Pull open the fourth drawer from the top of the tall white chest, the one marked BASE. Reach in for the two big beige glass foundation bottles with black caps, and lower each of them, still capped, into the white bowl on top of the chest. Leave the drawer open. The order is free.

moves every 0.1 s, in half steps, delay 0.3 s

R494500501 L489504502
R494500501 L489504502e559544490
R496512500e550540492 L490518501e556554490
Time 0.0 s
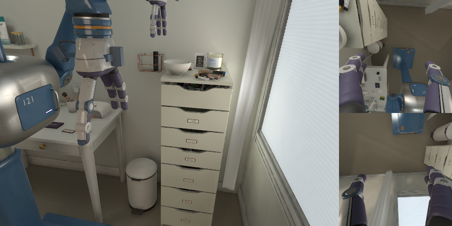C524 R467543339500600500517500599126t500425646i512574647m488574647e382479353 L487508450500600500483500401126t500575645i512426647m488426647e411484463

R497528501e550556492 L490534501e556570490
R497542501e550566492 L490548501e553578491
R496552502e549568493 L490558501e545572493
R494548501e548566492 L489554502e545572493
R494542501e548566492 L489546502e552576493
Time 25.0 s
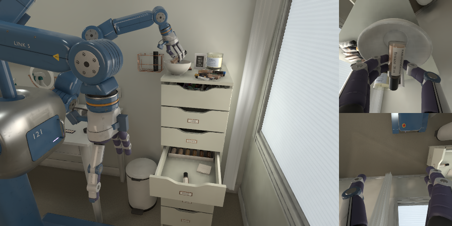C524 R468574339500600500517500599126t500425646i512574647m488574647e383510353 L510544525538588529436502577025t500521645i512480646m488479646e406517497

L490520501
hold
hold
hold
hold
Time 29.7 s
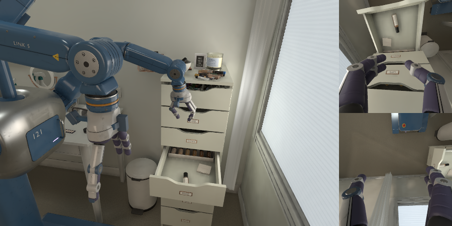C524 R467574339500600500517500599126t500425646i512574647m488574647e383510353 L518605460516597517406510532041t500529645i512472646m488472646e426527463

L509608478486488503500
L508610479486486503500
L506612483486486503500
L504610486486486503500
L502606489489486502500
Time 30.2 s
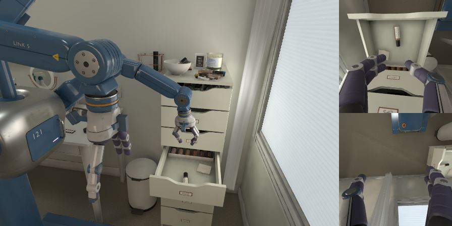C524 R467574339500600500517500599126t500425646i512574647m488574647e383510353 L521631454511599509403509521041t500529645i512472646m488472646e435538461

L499600494490488501500
L495584497493492500500
L494564498496494500500
L493548500
L493530503
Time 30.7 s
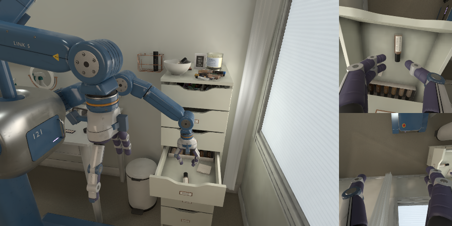C524 R467574339500600500517500599126t500425646i512574647m488574647e383510353 L523659451507600501401507509041t500529645i512472646m488472646e445557460

hold
hold
L493496500
hold
L493506500t500505500i500495500m500495500
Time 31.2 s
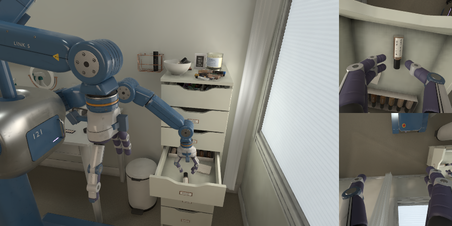C524 R467574339500600500517500599126t500425646i512574647m488574647e383510353 L523668450507600500400507507041t500529645i512472646m488472646e447565460

L492522502
L490538501
L489548502
L487552501500500500500
L487550501
L486542500500500500500
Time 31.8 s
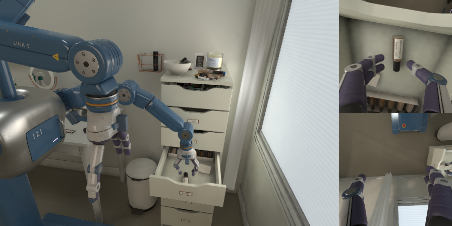C524 R467574339500600500517500599126t500425646i512574647m488574647e383510353 L523674450507600500400507507049t500534645i512467646m488467646e448571460

L487530501
L487520501500500500500
hold
hold
hold
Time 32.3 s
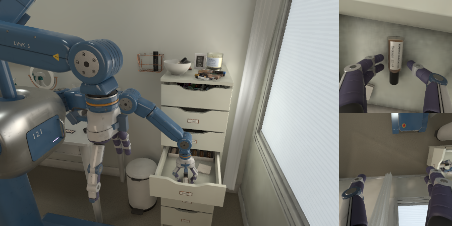C524 R467574339500600500517500599126t500425646i512574647m488574647e383510353 L523686450507600500400507506050t500534645i512467646m488467646e449580460

Lt500500501m500500501
hold
L486500503
Lt500499500
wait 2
Lt500494500i500505500m500505500
hold
L485502502501500503500t500494500i500505500m500506500
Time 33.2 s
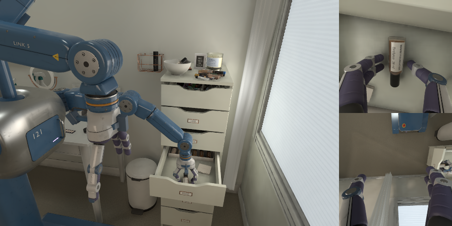C524 R467574339500600500517500599126t500425646i512574647m488574647e383510353 L523686450507600500400507507050t500534646i512467646m488467647e449580460

Lt500494500i500505500m500506500
L482502503t500494500i500505500m500506500
Lt500494500i500505500m500506500
Lt500494500i500505500m500506500
Lt500494500i500505500m500506500
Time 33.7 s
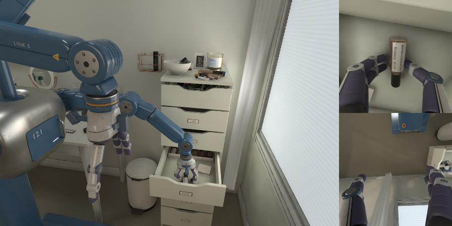C524 R467574339500600500517500599126t500425646i512574647m488574647e383510353 L524686450506600500400506507034t500526646i512474646m488475647e449581459

Lt500500499i500501500m500501499
L479502503t500491496i500505498m500507497
Lt500483493i500511496m500513495
Lt500477491i500516495m500518494
hold
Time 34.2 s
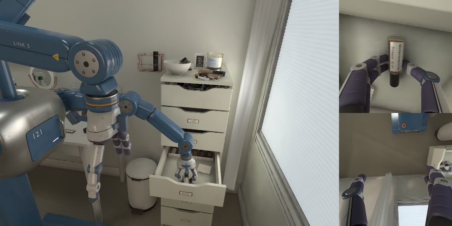C524 R467574339500600500517500599126t500425646i512574647m488574647e383510353 L524686450507600500400507507028t500523646i512477647m488478647e449581459

Li500516495
Lm500518494
hold
hold
hold
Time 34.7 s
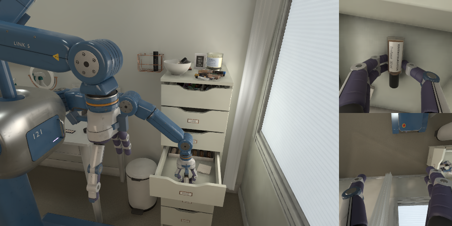C524 R467574339500600500517500599126t500425646i512574647m488574647e383510353 L523686450507600500400507507025t500520645i512478646m488479647e449581459

hold
hold
L479500503
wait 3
L485476502500500500500
L487450501
L490420501500500500500
L487406501500502500500
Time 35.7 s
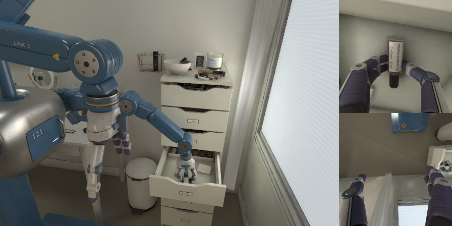C524 R467574339500600500517500599126t500425646i512574647m488574647e383510353 L523686450506600500400506507025t500520645i512478646m488479647e449579460

L486396503502504501500
L487392506504508500500
L489386507507512500500
L489388507507514500500
L487388509508514498500
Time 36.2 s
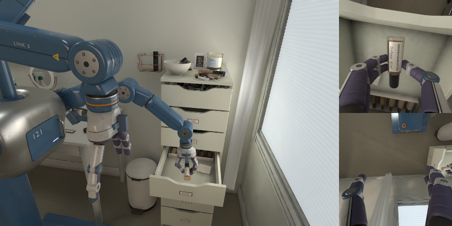C524 R467574339500600500517500599126t500425646i512574647m488574647e383510353 L523667450508600500401508508025t500520645i512478646m488479647e447563460

L485388512508516498500
L483388513508516498500
L481390514509514496500
L479392518509514496500
L478388519509516496500
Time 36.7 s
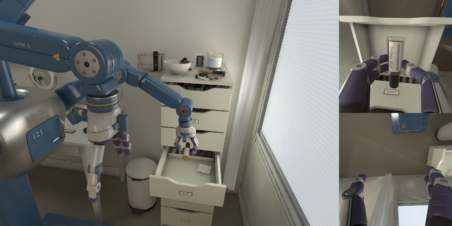C524 R467574339500600500517500599126t500425646i512574647m488574647e383510353 L521638452509599505403508521024t500520645i512478646m488479647e439544461

L477392521508516498500
L479390522508516495500t500481492i500517494
L480392525508516495500
L478394527508514495500
L477394528508514495500
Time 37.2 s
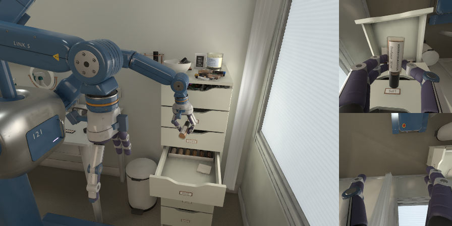C524 R467574339500600500517500599126t500425646i512574647m488574647e383510353 L517607457514598511407509536024t500520645i512478646m488479647e425526463

L477396528508514495500
L478396531509516496500
L479396534509516494500
L478398538509514494500
L477398544509514494500
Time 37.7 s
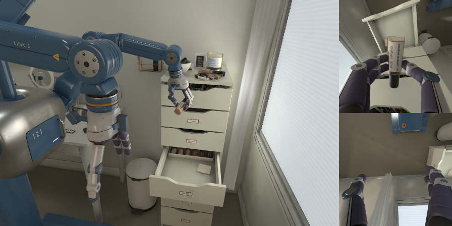C524 R467574339500600500517500599126t500425646i512574647m488574647e383510353 L513583463520597515413511548024t500520645i512478646m488479647e417519467

L475402551509514494500
L475406555509514494500
L475410565509514494500
L476418572509514494500
L476428582510514492500
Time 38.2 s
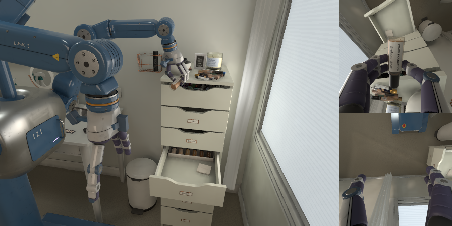C524 R467574339500600500517500599126t500425646i512574647m488574647e383510353 L509555475528594519422511561024t500520645i512478646m488479647e407513474

L478438590510514492500
L481452597509514494500
L483462603509516494500
L484478604507516493500
L486488600507514493500
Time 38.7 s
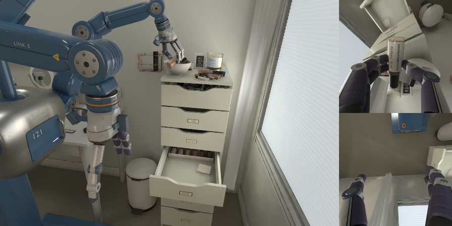C524 R467574339500600500517500599126t500425646i512574647m488574647e383510353 L505537493536591521430511571024t500520645i512478646m488479647e403512482

L488496590509510494500
L490500572508508495500
L490504553505508496500
L491502537
L491502522503502499500
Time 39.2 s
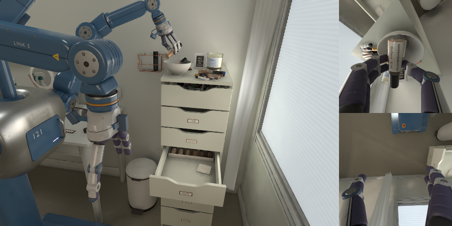C524 R467574339500600500517500599126t500425646i512574647m488574647e383510353 L503531518544587521441510580024t500520645i512478646m488479647e400514496

L491502506
hold
hold
hold
hold
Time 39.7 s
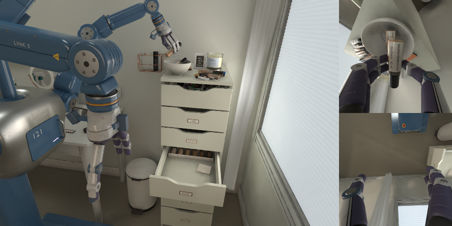C524 R467574339500600500517500599126t500425646i512574647m488574647e383510353 L503532527546586522445509583024t500520645i512478646m488479647e400516501

hold
L491502499
hold
hold
hold
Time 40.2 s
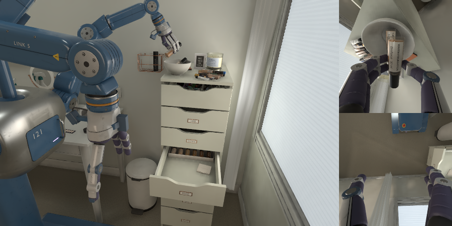C524 R467574339500600500517500599126t500425646i512574647m488574647e383510353 L503532527546586522445508583024t500520645i512478646m488479647e400516501

L499522502498500503500
L503542502496498507500
L507556504496498510500
L505552503497500508500
L499544502497500505500
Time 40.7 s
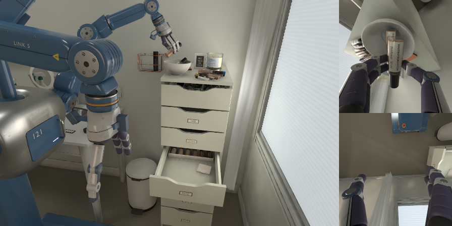C524 R467574339500600500517500599126t500425646i512574647m488574647e383510353 L503533527546586522445508583024t500520645i512478646m488479647e400516501

L493532500
L490516501t500481493i500518493
hold
hold
hold
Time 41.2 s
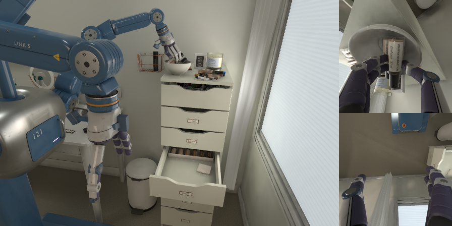C524 R467574339500600500517500599126t500425646i512574647m488574647e383510353 L506545527540589519444507582024t500520645i512478646m488479646e402518504

Lt500490497i500509498m500509498
Lt500499500i500500501m500500501
Lt500502500i500498500m500498500
L494504501t500504500i500496500m500496500
Lt500507499i500493499m500493499
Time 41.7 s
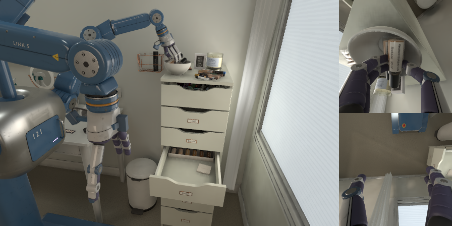C524 R467574338500600500517500599126t500425646i512574647m488574647e383510353 L505546527541589519444508582025t500521645i512479646m488479646e401518504

Lt500507500i500494500m500493500
Lt500504500i500497500
Lm500499500
L489486498
L488464497m500501500
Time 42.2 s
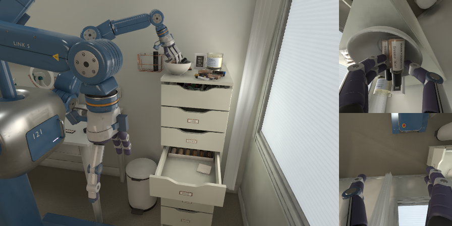C524 R467574339500600500517500599126t500425646i512574647m488574647e383510353 L506546527540589519444507582039t500528645i512472646m488472646e401518504

L482440491502500497500
L476422482505500492500
L464420460503500495500
L453436435498500503500
L453458421495500511500
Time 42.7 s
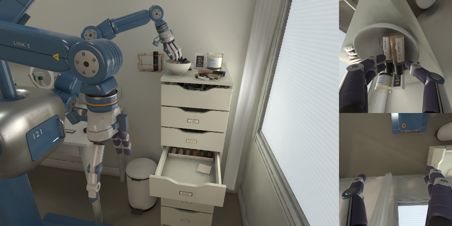C524 R467574339500600500517500599126t500425646i512574647m488574647e383510353 L505539527541589520444507582042t500530646i512471646m488471647e403518502

L459472427494498513500
L466480441495498511500
L472488459496500507500
L478492474497500505500
L483498489
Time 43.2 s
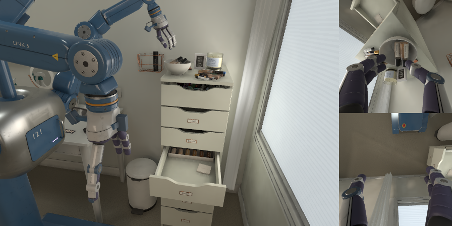C524 R467574338500600500517500599126t500425646i512574647m488574647e383510353 L495523510537591519443506582041t500530646i512471646m488471647e401513490

hold
hold
hold
hold
hold
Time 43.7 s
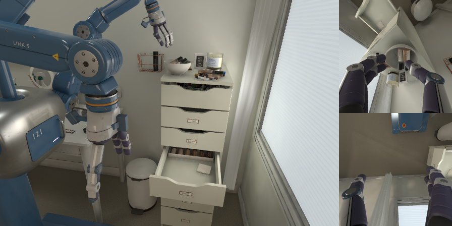C524 R467574339500600500517500599126t500425646i512574647m488574647e383510353 L493522505534592518443505582041t500530646i512471646m488471647e401512488

hold
hold
hold
hold
hold
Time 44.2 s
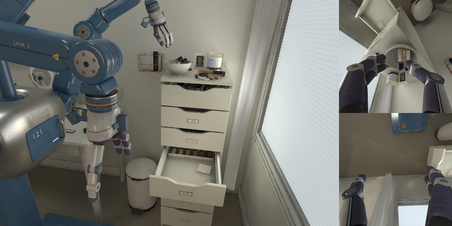C524 R467574339500600500517500599126t500425646i512574647m488574647e383510353 L493522505534592518443505582041t500530646i512471646m488471647e401512488

hold
hold
hold
hold
hold
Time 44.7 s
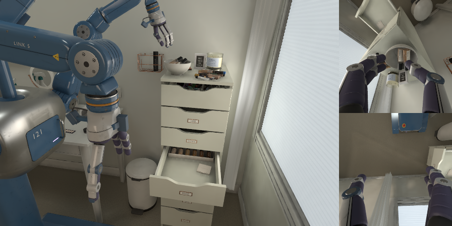C524 R467574339500600500517500599126t500425646i512574647m488574647e383510353 L493522505534592518443505582041t500530646i512471646m488471647e401512488

done
